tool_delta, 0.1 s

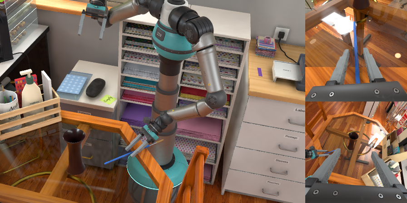R -206 795 1513, -10 58 -81, -99 -14 2, 80. L -1 1261 1289, -68 57 -46, -56 0 83, 36. Camera 1274, 5 60 80, 100 -8 0

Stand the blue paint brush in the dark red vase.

R500500500 L500500500501500501464
